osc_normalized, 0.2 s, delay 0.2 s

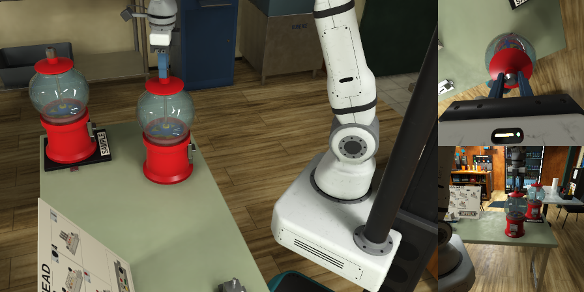R 549 144 1175, 1 0 -100, 55 -84 0, 27. Base. Camera -128 906 1685, 44 -67 -60, -82 -57 4

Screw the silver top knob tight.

[0.000, 0.000, 0.000, 0.004, 0.000, -0.598, 1.00, 0.000, 0.000, 0.000]
